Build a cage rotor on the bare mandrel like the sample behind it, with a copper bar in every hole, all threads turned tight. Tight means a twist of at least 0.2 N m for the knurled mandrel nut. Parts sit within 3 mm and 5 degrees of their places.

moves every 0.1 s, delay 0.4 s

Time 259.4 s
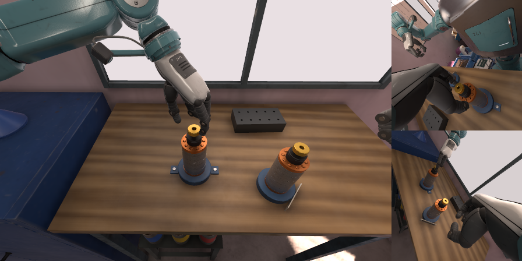C546 R573547284500600500451500587005t518533606i518562607m506543574e636535228 L495561312501600502416500555031t515484624i514418626m506457574e414525297 E501546

L504501519501489500500i498509499
L514501518501488500500i496506499
L519501505500489500500
L519501492500490500500i498497500
L512500482500491500500
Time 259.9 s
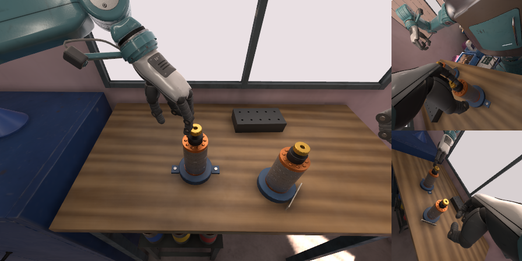C546 R573547284500600500451500587005t518533606i518562607m506543574e637535228 L490561316501600501408500540028t515484624i517426626m506457574e409524294 E501546

L505500476500491500500i499494500e489489492
L494500475499491500500i500497500
L484500481500491500500i501501500
L480501494500491500500i502504500
L480501505500490500500
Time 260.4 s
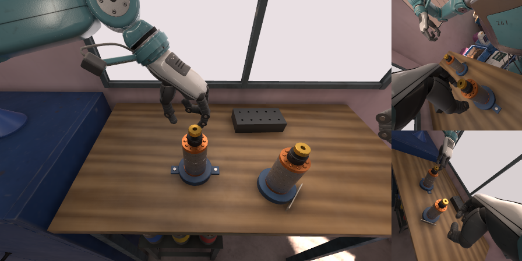C547 R573547284500600500451500587005t518533606i518562607m506543574e636535227 L496561313500600501402500522030t515484624i513421625m506457574e408521293 E501546

L486501514500490501500i500507500
L494501520500489500500i498508500
L506501521500489500500i498504500
L516501512500490500500i498500500
L519500499500490500500i499498500e512486504
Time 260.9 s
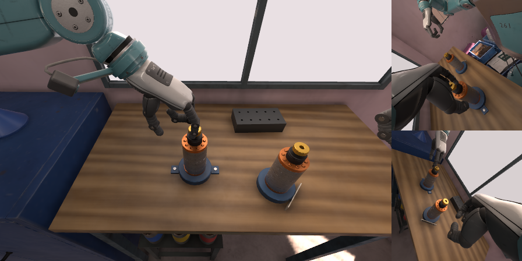C546 R573547284500600500451500587005t518533606i518562607m506543574e637535228 L489561310500600501400500506030t515484624i518422625m506457574e399520288 E501546

L519500489500490500500i498495500
L513501481500491500500i499493501
L505501476500491500500i500494501
L493500477500491500500i501499500
L484500484500490500500i502503500
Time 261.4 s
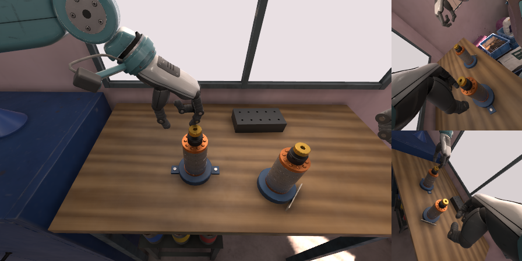C547 R573547284500600500451500587005t518533606i518562607m506543574e637535227 L495561313500600501401500487027t515484624i514427625m506457574e403515288 E501546

L481501496500490500500
L481501506500490501500i501509500
L487501515500490501500i499510499
L494501523500489501500i497510499
L507501520500489500500e511491504
